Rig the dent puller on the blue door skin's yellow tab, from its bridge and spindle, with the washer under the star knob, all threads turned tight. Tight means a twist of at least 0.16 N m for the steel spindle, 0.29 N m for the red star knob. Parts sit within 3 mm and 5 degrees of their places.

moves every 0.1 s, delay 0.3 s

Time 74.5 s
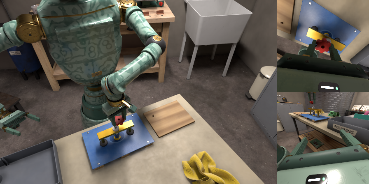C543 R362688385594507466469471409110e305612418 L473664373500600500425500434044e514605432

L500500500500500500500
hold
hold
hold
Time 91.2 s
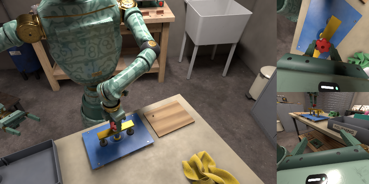C543 R362688385594507466469471409110e305612418 L471669372500600500566500425044e511610432

L500500500500555501500
L500500500500556501500
L500500500500555501500
L500500500500555501500
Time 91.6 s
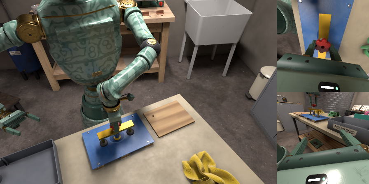C543 R362688385594507466469471409110e305612418 L471670372500600500510500400044e511606431

L500500500500555501500
L500500501501555501500e499495499
L500500501501555500500
L500500501500554501500
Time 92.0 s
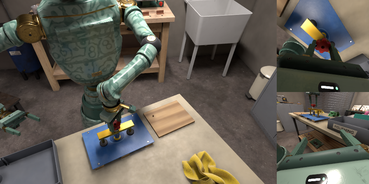C543 R362688385594507466469471409110e305612418 L471670372500600500427500431044e511602431

L500500501500555501500
L501500501501555500500
L501500501501555500500
L501500501501555501500
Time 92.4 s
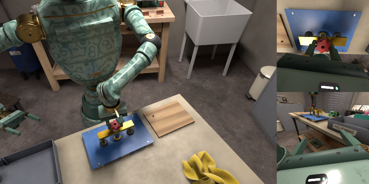C543 R362688385594507466469471409110e305612418 L471670372500600500400500504044e511599430

L501500501501555500500
L501500501501556500500
L501500500501555501500
L501500500501555500500
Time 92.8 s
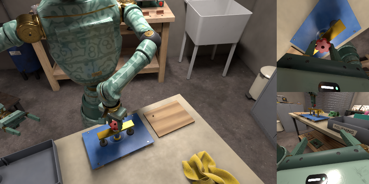C543 R362688385594507466469471409110e305612418 L471670372500600500427500568044e511596430

L501500500501555500500
L501500500501555501500
L501500500501555500500
L501500500501555500500
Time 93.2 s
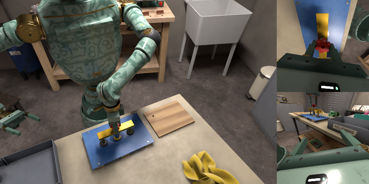C543 R362688385594507466469471409110e305612418 L471670372500600500499500600044e510594429

L501500500501555500500
L501500500501555500500
L501500500501550500500
L501500500501530500500
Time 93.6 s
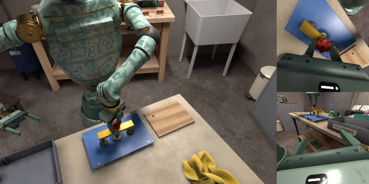C543 R362688385594507466469471409110e305612418 L471670372500600500571501570044e509592429

L501500500501511500500
hold
hold
L501500500500500500516
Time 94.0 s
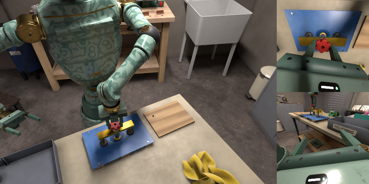C543 R362688385594507466469471409110e305612418 L471670372499600500598501521044e509591429

hold
hold
hold
L500499500501494500500
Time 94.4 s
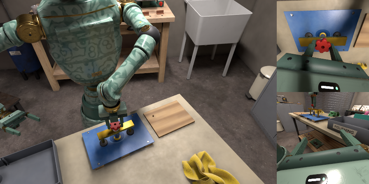C543 R362688385594507466469471409110e305612418 L471670372499600500598501520060e509591429

L500499500501475500500e500506500
L500499501500456499500
L501500501500447499500
L500500500500445500500
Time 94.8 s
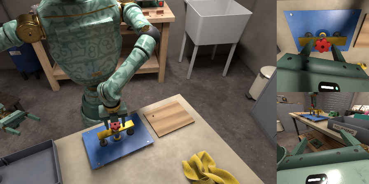C543 R362688385594507466469471409110e305612418 L471670372499600501596500527060e509592429

L500500500500444500500
L500499500500445499500
L500499500500445499500
L499499501499445500500
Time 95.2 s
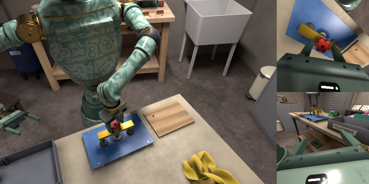C543 R362688385594507466469471409110e305612418 L471670372499600501551500586060e510594429

L500500501499445499500
L500500501500446500500
L500500500500445500500
L500500500500445499500
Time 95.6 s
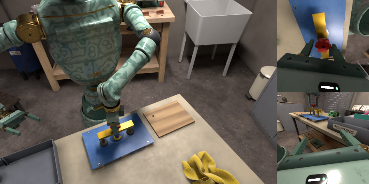C543 R362688385594507466469471409110e305612418 L471670372499600500473500596060e510595429

L500499500500445499500e501509501
L500500501500445500500
L500500501500445500500
L500499500500445499500
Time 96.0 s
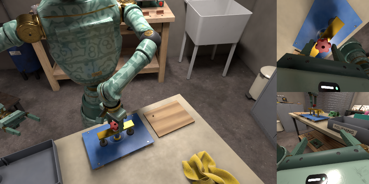C543 R362688385594507466469471409110e305612418 L471670372500600500412500547060e511598430

L500500500500445499500
L500500500500445499500
L500500501500445500500
L500500501500445500500
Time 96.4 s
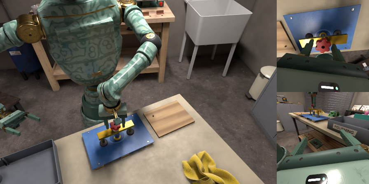C543 R362688385594507466469471409110e305612418 L471670372500600501405500469060e511601430

L500499501500445499500
L500499500500445499500
L499500500500445500500
L500500500500445500500e498513503
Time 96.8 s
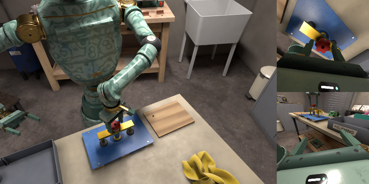C543 R362688385594507466469471409110e305612418 L471670372499600500457500410060e511604431

L500500501500446499500
L500500501500451499500
L499500501500470500500
L500500500500489500500
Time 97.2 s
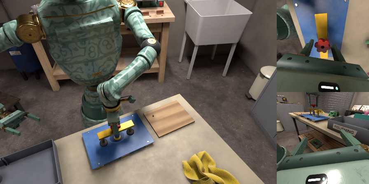C543 R362688385594507466469471409110e305612418 L471670372499600500535501406060e511609432

L500499500
L500499501500500500460
L500499501500501500460
L500500500500501500460
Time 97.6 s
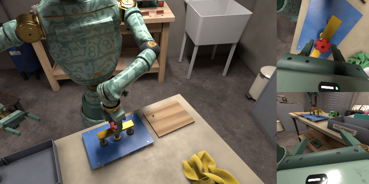C543 R362688385594507466469471409110e305612418 L471670372500600500567500426060e510610432

L500500500500500500490
L500500500500505500490
L500500500500525500490
L500500500500544500500
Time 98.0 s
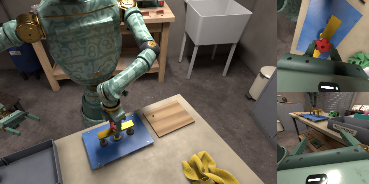C543 R362688385594507466469471409110e305612418 L471670372500600500567500425044e510610432

L500500500500553501500
L500500500500555501500
L500500500500555501500
L500500500500555501500
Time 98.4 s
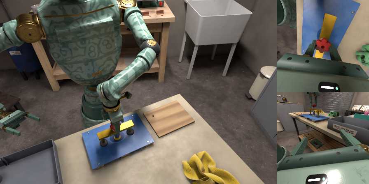C543 R362688385594507466469471409110e305612418 L471670372500600500529500404044e511607432

L501500500500555501500
L501500500500555501500
L501500500500555501500
L501500500500555500500
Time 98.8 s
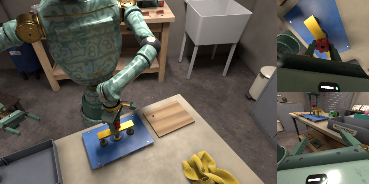C543 R362688385594507466469471409110e305612418 L471670372500600500452500413044e511603431

L501500500500555500500
L501500500500555501500
L501500500500555501500
L501500500500555501500
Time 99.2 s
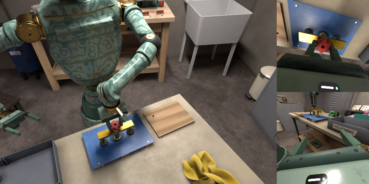C543 R362688385594507466469471409110e305612418 L471670372500600500403500475044e511600430

L501500500500555501500e500497499
L501500500500555501500
L501500500501555501500
L501500500501555501500
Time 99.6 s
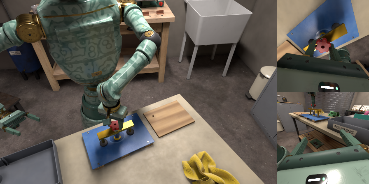C543 R362688385594507466469471409110e305612418 L471670372500600500420500561044e511597430

L501500500501556501500
L501500500501555501500
L501500500501554501500
L501500500501555500500
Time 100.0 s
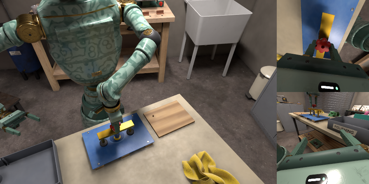C543 R362688385594507466469471409110e305612418 L471670372500600500479500598044e510595429

L501500500501555500500
L501500500501555500500
L501500500501555500500
L501500500501550500500
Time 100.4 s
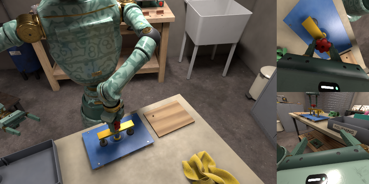C543 R362688385594507466469471409110e305612418 L471670372500600500556501583044e510593429

L501500500501531500500
hold
hold
L501500500501500500516
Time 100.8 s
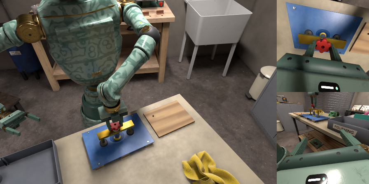C543 R362688385594507466469471409110e305612418 L471670372499600500597501524044e509591429

hold
hold
L500499501500485500500
L500499501500464499500
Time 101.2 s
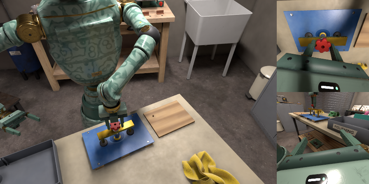C543 R362688385594507466469471409110e305612418 L471670372499600500598501520060e509591429

L500499501500450499500e502506501
L500500501500445500500
L500500500500445500500
L500500500500445500500
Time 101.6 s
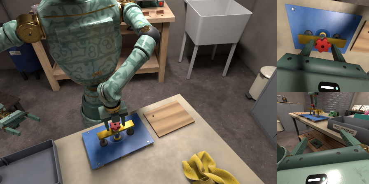C543 R362688385594507466469471409110e305612418 L471670372500600500586500551060e509592429

L500499500500445499500
L500499501500445499500
L500500501500445500500
L500500501500445500500
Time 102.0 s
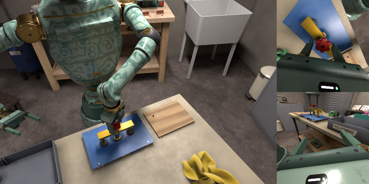C543 R362688385594507466469471409110e305612418 L471670372499600500523500597060e510595429

L500500500500445499500
L500500500500445499500
L499499500499446499500
L500499501500445500500
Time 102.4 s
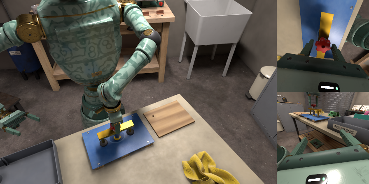C543 R362688385594507466469471409110e305612418 L471670372499600501445499583060e510596430

L500500501500445500500
L500500500500445500500e502510502
L500500500500445499500
L500500501500445499500
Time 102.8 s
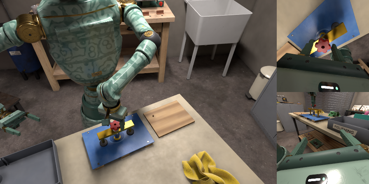C543 R362688385594507466469471409110e305612418 L471670372499600501400499509060e511599430

L500499501500445499500
L500500501500445499500
L500500500500445499500
L500499500500446500500
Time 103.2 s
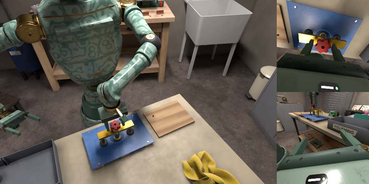C543 R362688385594507466469471409110e305612418 L471670372500600500418500442060e511602431

L500500500500445500500
L500500501500445500500
L499500501500446499500e498512502
L500500501500445499500
